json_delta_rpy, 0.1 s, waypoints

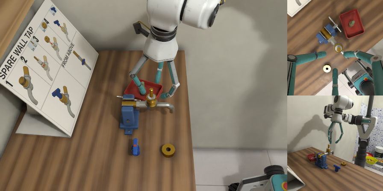R 655 -54 183, 10 -8 -99, -94 -32 -7, 50, tips 0 -32 200, 27 16 199, -27 16 200. Base. Camera 634 507 777, 6 -67 -74, -100 -5 -4

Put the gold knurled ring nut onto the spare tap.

{"arm": {"position": {"x": -34.3, "y": 78.3, "z": -40.0}, "rotation": {"roll": 1.6, "pitch": 2.9, "yaw": 12.1}, "grip": 0.30, "thumb": {"thumb_x": 0.0, "thumb_y": -1.4, "thumb_z": 0.2}, "index": {"index_x": 1.4, "index_y": 1.0, "index_z": -0.1}, "middle": {"middle_x": -1.4, "middle_y": 1.1, "middle_z": 0.2}}, "base": {"forward": -0.3, "left": -0.9, "turn_left": 0.0}}
